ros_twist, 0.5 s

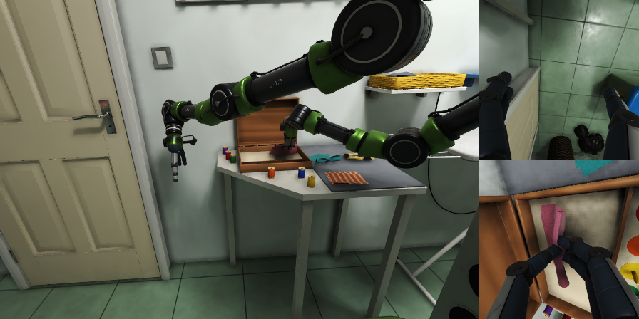R 671 206 842, 44 1 -90, -90 2 -44, 0, tips 0 -5 145, 12 5 147, -12 4 148. L 530 683 818, 0 0 -100, -100 0 0, 126, tips 0 75 145, 12 -74 147, -12 -74 147. Base. Camera -313 480 1200, 92 -5 -39, -7 -100 -4

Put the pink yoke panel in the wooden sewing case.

right_twist: {linear: {x: -0.051, y: 0.000, z: -0.027}, angular: {x: 0.00, y: -0.09, z: 0.00}}
right_gripper: {position: 0.000}
right_thumb: {thumb_x: 0.000, thumb_y: 0.000, thumb_z: 0.000}
right_index: {index_x: 0.000, index_y: 0.000, index_z: 0.000}
right_middle: {middle_x: 0.000, middle_y: 0.000, middle_z: 0.000}
left_twist: {linear: {x: 0.000, y: 0.000, z: 0.000}, angular: {x: 0.00, y: 0.00, z: 0.00}}
left_gripper: {position: 0.126}
left_thumb: {thumb_x: 0.000, thumb_y: 0.000, thumb_z: 0.000}
left_index: {index_x: 0.000, index_y: 0.000, index_z: 0.000}
left_middle: {middle_x: 0.000, middle_y: 0.000, middle_z: 0.000}
cmd_vel: {linear: {x: 0.000, y: 0.000}, angular: {z: 0.000}}
